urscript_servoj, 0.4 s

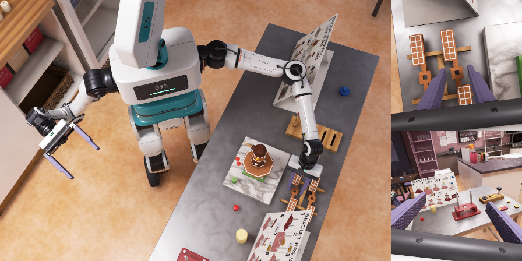R joints -15 31 69 138 -72 81 -9, 350 -340 396, 82 56 -16, 51 -82 -26, 128. L joints 75 65 -94 71 -77 55 -39, 542 446 51, 26 -22 -94, -63 -77 1, 45. Torso joints 390. Base. Camera 1041 12 1725, -47 5 -88, 23 97 -7
servoj([-0.2551, 0.5376, 1.1998, 2.4019, -1.2510, 1.4065, -0.1485]) # right
rq_move(0) # right
servoj([1.3044, 1.1389, -1.6464, 1.2439, -1.3398, 0.9591, -0.6838]) # left
rq_move(165) # left
set_torso([0.390])
set_base([0.000, 0.000, 0.0000])

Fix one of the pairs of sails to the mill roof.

servoj([1.2947, 1.1328, -1.6500, 1.2426, -1.3495, 0.9417, -0.6733]) # left
set_base([0.000, 0.000, 0.0003])
